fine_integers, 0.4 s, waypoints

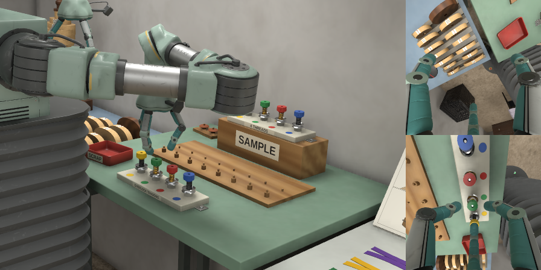R 344 -189 104, 0 0 -100, -81 58 0, 49, tips 0 -34 146, 29 14 146, -27 18 146. L 382 231 260, 0 0 -100, 0 -100 0, 142, tips 0 82 147, 71 -41 147, -71 -41 147. Base. Camera -494 -1268 559, 64 70 -30, 75 -66 4
34449,-18940,10418,-14397,27914,-13,4932,0,-3402,14635,2861,1428,14645,-2665,1769,14645,38193,23112,26020,-31410,-24,36,14210,0,8200,14657,7109,-4104,14653,-7109,-4103,14653,0,0,0

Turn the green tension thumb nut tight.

31148,-18935,18703,-14430,27909,-2,5916,0,-3781,14648,3294,1854,14684,-3265,1869,14645,38194,23096,26025,-31414,-25,31,14210,0,8202,14656,7110,-4104,14653,-7109,-4103,14653,-2,0,1
